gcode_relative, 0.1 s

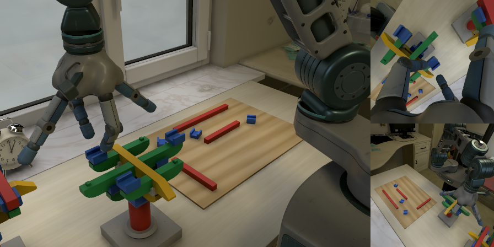R 453 325 236, 0 0 -100, 100 3 0, 35, tips 0 -27 157, 124 0 139, 0 27 158, -123 0 139. Base. Camera -33 565 568, 63 -59 -51, -68 -73 1

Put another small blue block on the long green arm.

G91 G1 X10.8 Y-19.2 Z3.9 A0.1 B-0.1 C2.1 S34.9
